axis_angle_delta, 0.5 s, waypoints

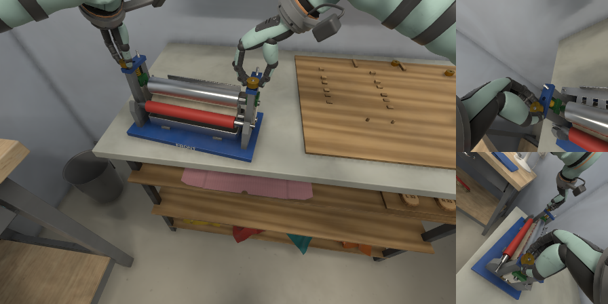R 590 -50 174, -2 -1 -100, 35 94 -2, 18, tips 12 25 104, 18 56 105, 3 55 104. L 666 220 175, 3 0 -100, -76 -65 -2, 18, tips 13 -24 104, 18 -55 105, 4 -55 105. Base. Head 0 34. Camera 233 0 403, 62 0 -78, 0 -100 0

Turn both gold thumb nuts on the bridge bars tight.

right position: 0.2 0.2 0.0; rotation: 0.00 0.00 -1.00 57.3; gripper: 0.3; thumb: 0.2 1.0 -0.3; index: 0.0 -0.8 -0.2; middle: 0.0 -0.2 -0.1
left position: -0.2 0.0 0.0; rotation: -0.01 0.00 -1.00 57.5; gripper: 0.3; thumb: 0.1 -1.5 -0.4; index: -0.1 1.0 -0.3; middle: 0.0 0.5 -0.2
base: 0.0 0.1 0.0
head: 0.3 -0.3
